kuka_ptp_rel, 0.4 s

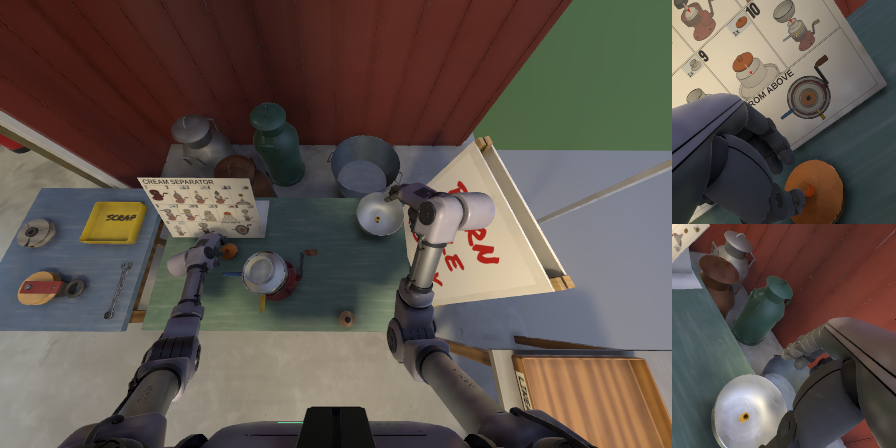R joints 15 -8 123 10 -105 -25, 480 -189 394, 0 0 -100, 87 50 0, 96, tips 15 -12 123, 26 105 124, 5 106 125, -16 106 122, -40 102 103. L joints 8 24 58 40 -33 -23, 465 479 65, 0 0 -100, -100 1 0, 24, tips 15 -28 124, 22 -67 125, 5 -66 125, -11 -40 66, -27 -38 59. Torso joints 619. Base. Head 0 69. Camera 216 0 987, 36 0 -93, 0 -100 0

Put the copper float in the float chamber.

L: PTP_REL {A1 0.03, A2 -0.17, A3 0.02, A4 -0.30, A5 0.02, A6 0.17}
